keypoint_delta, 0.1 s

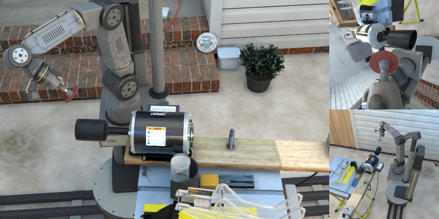R -316 905 1028, 70 71 -6, -71 70 -7, 0. Base. Camera 2090, -2 69 72, 100 2 0

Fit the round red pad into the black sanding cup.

R501500499 B501465500
